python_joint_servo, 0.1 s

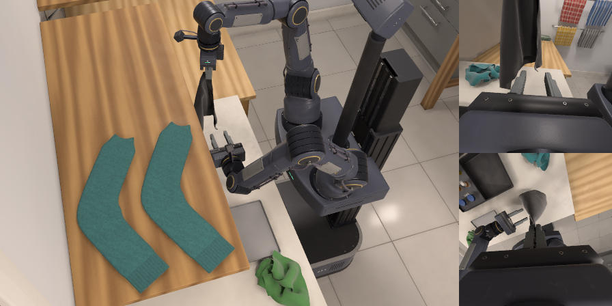R joints -46 22 -30 59 -9 108 34, 437 -145 390, 0 -1 -100, -32 -95 0, 2. L joints -16 41 -10 112 87 66 -150, 422 -73 152, 1 -99 -16, -100 -1 0, 38. Torso joints 462. Base. Camera 724 866 1466, -20 -54 -82, -95 30 3
right.servo_j([-0.808, 0.383, -0.522, 1.030, -0.159, 1.876, 0.588])
right.gripper.move(0.002)
left.servo_j([-0.273, 0.723, -0.173, 1.961, 1.512, 1.157, -2.620])
left.gripper.move(0.038)
torso.move(0.462)
base.move(0.000, 0.000, 0.000)

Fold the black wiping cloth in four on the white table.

right.gripper.move(0.000)
left.servo_j([-0.301, 0.760, -0.139, 1.938, 1.557, 1.128, -2.633])
